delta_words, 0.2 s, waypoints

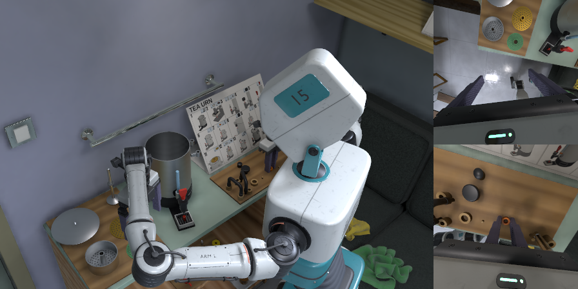R 248 1363 1440, 0 100 -1, 69 1 72, 24. L -205 1093 912, 0 100 0, 51 0 86, 128. Base. Camera 1384, 1 65 76, 100 -1 0

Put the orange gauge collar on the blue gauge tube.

R right 0 close 13 L right 0 B500500500
